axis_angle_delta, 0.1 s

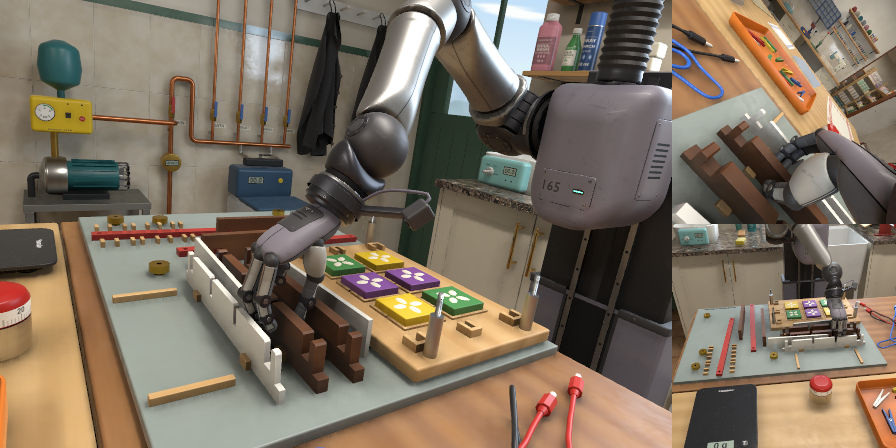R 598 9 49, 0 0 -100, 100 0 0, 22, tips 12 22 104, 20 57 105, 5 57 105, -9 34 55. Base. Camera 802 381 261, -55 -80 -25, -84 54 12

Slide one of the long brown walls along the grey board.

position: 0.0 0.0 0.0; gripper: 0.4; thumb: 0.1 1.0 0.0; index: -0.2 -0.8 0.0; middle: -0.2 -0.9 0.0; ring: 0.0 0.0 0.0
base: 0.0 0.0 0.0
